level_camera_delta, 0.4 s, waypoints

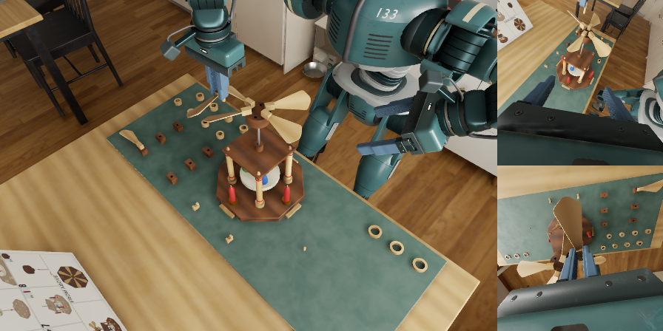R -82 495 572, -1 100 -1, -76 -1 65, 11. L 204 496 454, -69 62 38, 47 -1 88, 90. Base. Camera 833, -4 79 61, 100 5 0

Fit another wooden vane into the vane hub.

R561502468499458500489 L500500500500500500500 B500500500
